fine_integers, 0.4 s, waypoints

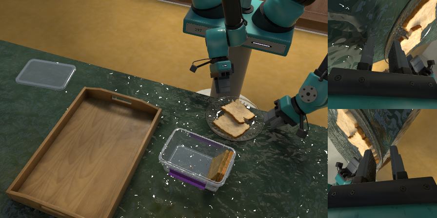R 495 36 797, 61 38 -69, -57 -39 -72, 28. L 576 228 792, 18 -61 -77, 14 -76 63, 28. Camera 1385 130 1687, -61 -23 -76, -36 93 1
49478,3555,79678,-21094,11304,-5116,2802,57623,22754,79171,24472,2455,1611,2780

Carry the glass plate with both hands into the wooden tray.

52002,5357,78652,-21102,11289,-5118,2802,58328,19760,78103,24477,2456,1613,2780
